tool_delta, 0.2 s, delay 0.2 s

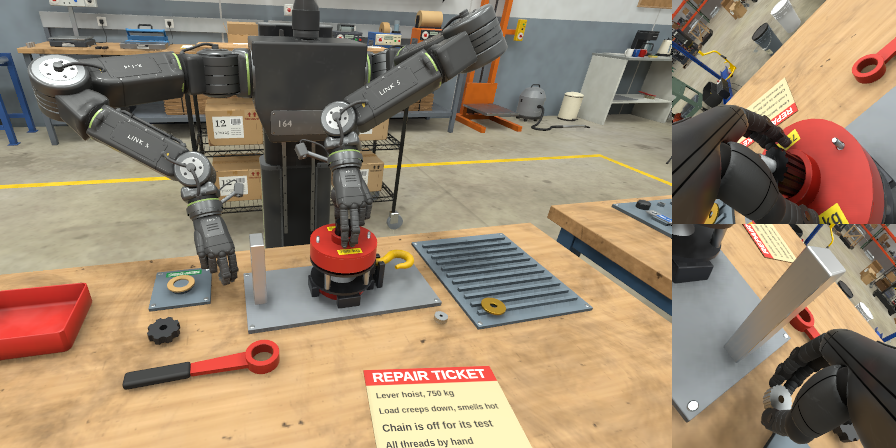R -193 459 610, 0 100 0, 49 -1 -87, 18, tips 12 23 104, 20 52 105, 5 54 105, -9 35 47, -18 35 43. L 30 367 633, 1 100 0, -24 0 97, 60, tips 12 -3 105, 20 -76 106, 5 -75 106, -8 -34 56, -18 -33 50. Base. Camera 508, 2 49 87, 100 -4 0

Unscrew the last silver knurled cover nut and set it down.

R500500535500500500486t502520494i498490497m500491496r500500500l500500500 L500500502500500500499t500500500i500500500m500500500r500500500l500500500 B500500500
